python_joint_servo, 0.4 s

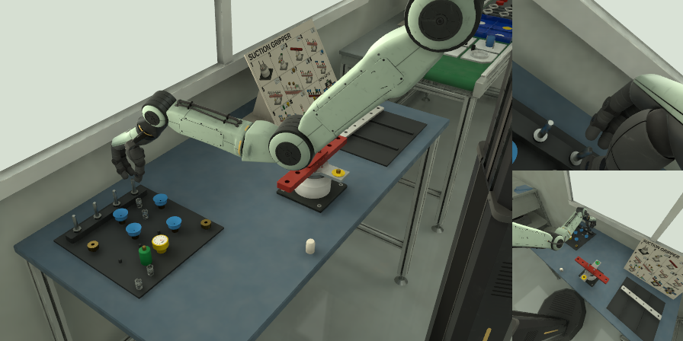R joints 11 32 66 -9 -63 16, 782 -142 93, 0 1 -100, 91 -42 0, 20, tips 19 37 149, 31 76 150, 8 76 150, -13 48 80. Torso joints 737. Base. Camera 202 921 916, 18 -80 -57, -98 -21 -1
arm.servo_j([0.186, 0.567, 1.155, -0.159, -1.100, 0.273])
arm.gripper.move(0.020)
arm.move_thumb(0.019, 0.037, 0.149)
arm.move_index(0.031, 0.076, 0.150)
arm.move_middle(0.008, 0.076, 0.150)
arm.move_ring(-0.013, 0.048, 0.080)
torso.move(0.737)
base.move(0.000, 0.000, 0.000)

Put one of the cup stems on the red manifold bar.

arm.servo_j([0.184, 0.560, 1.084, -0.174, -1.015, 0.294])
arm.gripper.move(0.015)
arm.move_thumb(0.019, 0.041, 0.149)
arm.move_index(0.031, 0.073, 0.150)
arm.move_middle(0.008, 0.073, 0.150)
arm.move_ring(-0.013, 0.048, 0.079)
